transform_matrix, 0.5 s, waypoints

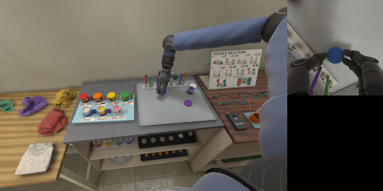R 761 -350 63, 0 1 -100, -69 72 1, 48, tips 0 -36 177, 15 34 178, -15 35 178. Base. Head -15 46. Camera 135 -29 719, 67 -18 -72, -26 -97 0
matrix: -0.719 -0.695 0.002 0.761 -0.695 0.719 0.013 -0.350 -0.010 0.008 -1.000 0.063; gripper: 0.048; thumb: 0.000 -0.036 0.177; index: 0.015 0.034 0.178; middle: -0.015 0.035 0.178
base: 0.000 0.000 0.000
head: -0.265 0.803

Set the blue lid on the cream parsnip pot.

matrix: -0.632 -0.775 -0.004 0.754 -0.775 0.632 0.004 -0.264 -0.001 0.006 -1.000 0.130; gripper: 0.033; thumb: 0.000 -0.032 0.176; index: 0.015 0.031 0.178; middle: -0.015 0.031 0.177
